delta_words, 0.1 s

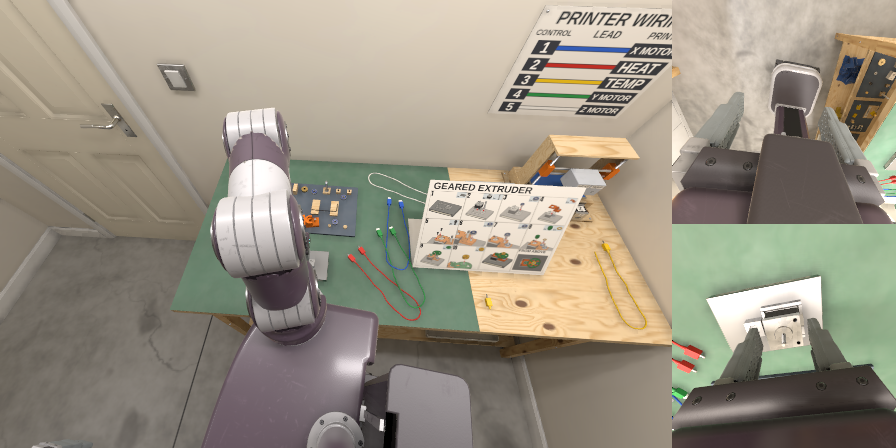R -122 779 360, 1 100 0, -100 1 7, 56. L -465 624 -131, 0 100 0, 18 0 98, 94. Base. Head -79 58. Camera 1696, 0 85 53, 100 0 0

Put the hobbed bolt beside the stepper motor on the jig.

R right 1 up 34 away 4 tipaway 0 L right 0 B500500500
